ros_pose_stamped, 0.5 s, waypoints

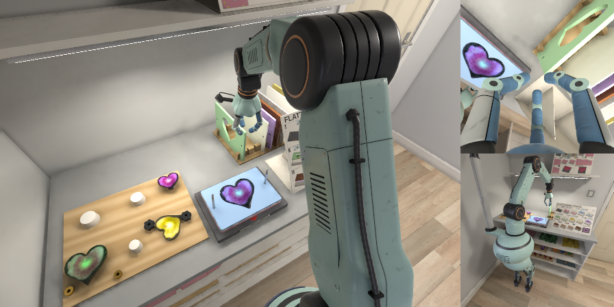R 551 -142 1069, 9 -5 -99, 34 -94 7, 28, tips 0 -22 146, 19 11 146, -19 11 146. Base. Head -27 46. Camera 41 174 1561, 62 -31 -72, -45 -89 0
pose: {position: {x: 0.5508, y: -0.1423, z: 1.0688}, orientation: {x: 0.984, y: 0.173, z: 0.042, w: 0.031}}
gripper: {position: 0.0276}
thumb: {thumb_x: 0.0000, thumb_y: -0.0219, thumb_z: 0.1464}
index: {index_x: 0.0187, index_y: 0.0107, index_z: 0.1461}
middle: {middle_x: -0.0191, middle_y: 0.0108, middle_z: 0.1461}
base: {forward: 0.0000, left: 0.0000, turn_left: 0.000}
head: {pan: -0.469, tilt: 0.806}

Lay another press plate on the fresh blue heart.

pose: {position: {x: 0.6354, y: -0.2639, z: 1.0693}, orientation: {x: 0.996, y: 0.034, z: 0.082, w: 0.000}}
gripper: {position: 0.0280}
thumb: {thumb_x: 0.0000, thumb_y: -0.0221, thumb_z: 0.1465}
index: {index_x: 0.0189, index_y: 0.0108, index_z: 0.1462}
middle: {middle_x: -0.0194, middle_y: 0.0109, middle_z: 0.1462}
head: {pan: -0.469, tilt: 0.808}
